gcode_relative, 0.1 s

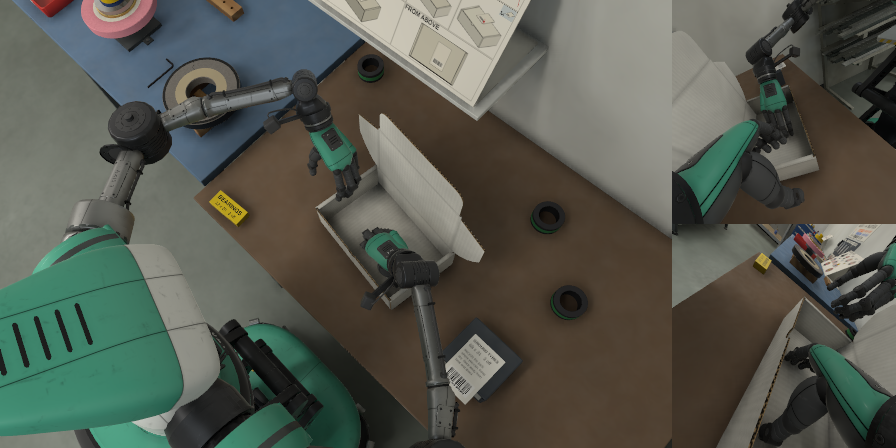R 475 -48 15, 3 2 -100, 17 99 2, 96, tips 17 -10 122, 21 106 124, 5 107 125, -13 107 122, -28 103 103. L 504 135 125, -29 1 -96, -1 100 1, 70, tips 15 -4 125, 21 -89 126, 4 -89 125, -13 -90 121, -28 -92 108. Base. Camera 235 -327 1183, 19 33 -92, 71 -70 -11

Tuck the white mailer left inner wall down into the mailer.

T2 G91 G1 X6.4 Y9.1 Z4.3 A-1.9 B-0.1 C3.7 S70.4
